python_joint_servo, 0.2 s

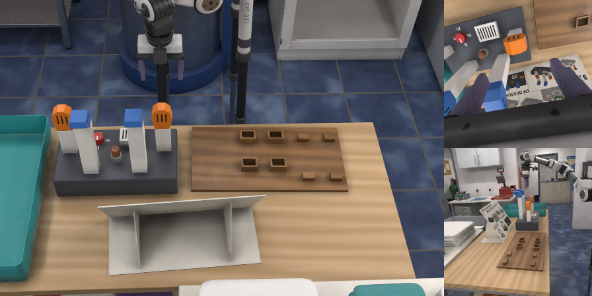R joints 70 116 -70 94 118 -106 32, 685 -133 385, 0 0 -100, 0 100 0, 88. Torso joints 684. Base. Camera 1937 -79 1541, -65 6 -76, 6 100 3
arm.servo_j([1.226, 2.027, -1.227, 1.636, 2.064, -1.846, 0.564])
arm.gripper.move(0.088)
torso.move(0.684)
base.move(0.000, 0.000, 0.000)

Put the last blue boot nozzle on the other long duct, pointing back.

arm.servo_j([1.258, 2.027, -1.183, 1.738, 2.107, -1.835, 0.650])
